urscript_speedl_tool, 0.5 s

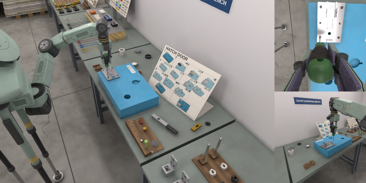R -209 787 1190, 0 100 1, 88 0 47, 30. Base. Camera 1042, 0 67 74, 100 0 0

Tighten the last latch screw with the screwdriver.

speedl(in_tool([0.000, -0.004, 0.000, -0.01, 0.00, 0.76]), a=5)
rq_move(253)
set_base([0.000, 0.000, 0.000])
